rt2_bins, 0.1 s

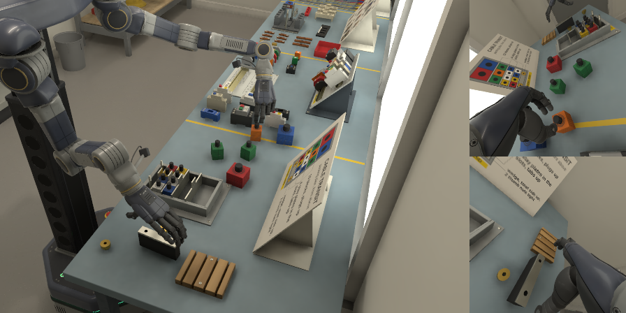R 480 -313 98, -1 -9 -100, 100 -10 0, 96, tips 15 -36 106, 21 130 107, 4 130 108, -12 131 105, -31 124 85. L 582 307 99, 0 0 -100, -35 94 0, 25, tips 15 -27 124, 24 -66 125, 6 -67 125, -10 -40 66, -21 -39 60. Base. Camera 877 -953 960, -22 74 -63, 95 32 5

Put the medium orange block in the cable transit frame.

0 128 128 128 128 128 128 0 128 128 128 128 128 128 128 128 128 128 128 128 128 128 128 127 128 121 128 128 128 204 128 124 128 128 132 128 129 132 128 128 128 128 128 128 128 128 128 128
